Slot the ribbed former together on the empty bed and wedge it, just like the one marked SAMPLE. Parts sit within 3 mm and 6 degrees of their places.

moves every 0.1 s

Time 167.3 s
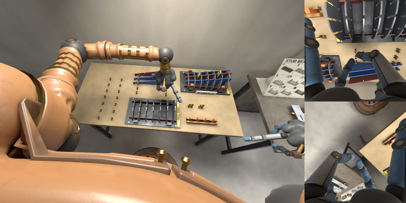C562 R650655280500600500506500600014t500483679i644500659m500517679r357500660e661575176 L523677375511599498424507435013t500517678i644500659m500484679r359500662e413596365 E517562

L477507543497470497500i503500497e479512488
L477507544497470496500r495500496e482511489
L478507544496470496500r496500496e485512489
L477507543495470496500r498500498e489512490
L478508541496471497500e493512492
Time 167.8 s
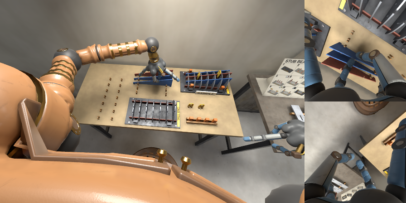C562 R650656280500600500506500600014t500483679i644500659m500517679r357500660e661575176 L511682399518598497473502404013t500517678i646500657m500484679r354500658e404603359 E517562

L482512532497477498500e496512493
L489514520498485498500e500511495
L495513509500493499500
L498509502
L499504499
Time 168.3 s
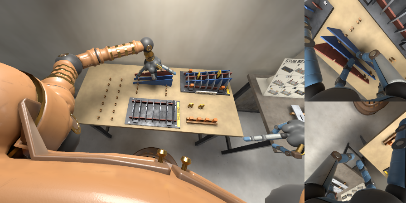C562 R650655280500600500506500600014t500483679i644500659m500517679r357500660e661575176 L508688407521598498492499400013t500517678i646500657m500484679r354500657e403608356 E517562

hold
hold
hold
L498506499
L498514499
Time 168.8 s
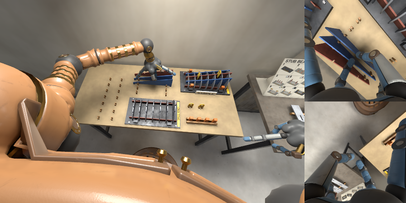C562 R650655280500600500506500600014t500483679i644500659m500517679r357500660e661575176 L507689407521598498492500400013t500517678i646500657m500484679r354500657e403609356 E517562

L498521499
L498524499501500499500e504510497
L498521499
L499514499
L499506500
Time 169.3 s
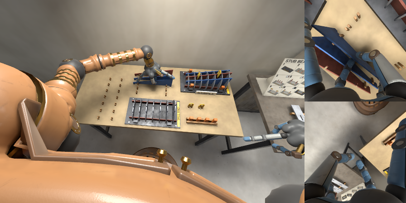C562 R650655280500600500506500600014t500483679i644500659m500517679r357500660e661575176 L507701407522598498492500400013t500517678i646500657m500484679r354500657e404613354 E517562

hold
hold
hold
L499500500t500496500m500505500
L499500501
Lt500496501m500505500
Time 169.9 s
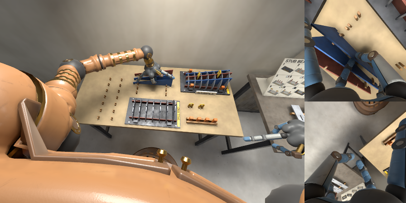C562 R650655280500600500506500600014t500483679i644500659m500517679r357500660e661575176 L507701407522598499492500400008t500514678i646500657m500487679r354500657e405614354 E517562

Lt500496501m500506500
Lt500495500m500505500
Lt500497498i499500501m500505497r501500501
Lt500486490i495500504m500520485r505500504
L499500500t500477482i493500506m500533472r507500506
